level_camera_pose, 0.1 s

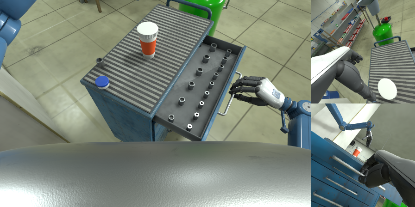R 385 692 470, -70 58 42, -49 -82 30, 5, tips 22 58 176, 30 84 178, 5 85 179, -17 87 172, -39 82 155. L -63 310 706, 0 100 0, 1 0 -100, 136, tips 21 15 175, 30 -149 177, 6 -149 178, -18 -150 173, -40 -147 146. Camera 1465, 0 86 51, 100 0 0
R596673367430558542451418530005t500500500i500500500m500500500r500500500l500500500 L484578426500600500501500400136t500500500i500500500m500500500r500500500l500500500

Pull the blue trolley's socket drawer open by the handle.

R598673367430558541450418530000t501512496i499492497m501494497r500498499
